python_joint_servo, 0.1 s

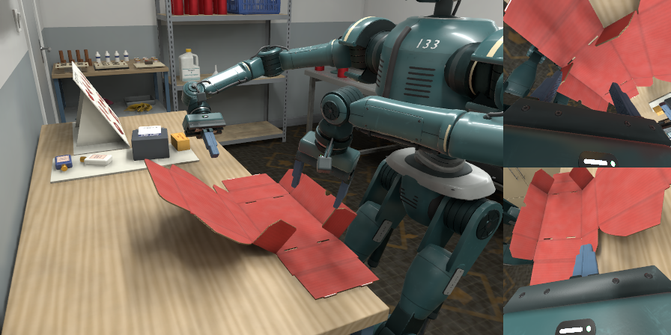R joints 72 56 -86 71 -42 72 -99, 509 -253 121, -4 79 -62, 99 11 7, 0. L joints 81 44 -87 116 -92 74 -73, 395 92 141, 0 -29 -96, 58 -78 23, 88. Torso joints 424. Base. Camera 816 717 517, -36 -84 -40, -92 40 1
right.servo_j([1.254, 0.974, -1.496, 1.235, -0.738, 1.261, -1.724])
right.gripper.move(0.000)
left.servo_j([1.408, 0.772, -1.512, 2.032, -1.608, 1.296, -1.276])
left.gripper.move(0.088)
torso.move(0.424)
base.move(0.000, 0.000, 0.000)

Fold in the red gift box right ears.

right.servo_j([1.150, 0.849, -1.471, 0.976, -0.641, 1.283, -1.794])
left.servo_j([1.472, 0.613, -1.585, 2.015, -1.729, 1.370, -1.363])
